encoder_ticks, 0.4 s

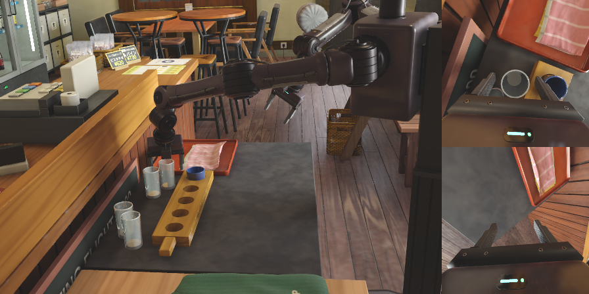R joints 107 42 -118 121 -61 -26 73, 497 -146 155, 50 1 -87, 87 3 50, 80. L joints 85 35 -107 48 -52 22 62, 680 296 72, 25 -28 -93, -75 -66 0, 86. Torso joints 748. Base. Camera -366 1539 744, 52 -78 -35, -84 -54 -5
3267,2530,709,3430,1349,1747,2873,80,3016,2451,827,2592,1453,2295,2751,86,748,0,0,2048

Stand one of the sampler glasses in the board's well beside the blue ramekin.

3267,2530,709,3430,1349,1747,2873,80,3016,2450,827,2591,1453,2296,2751,46,748,0,0,2048
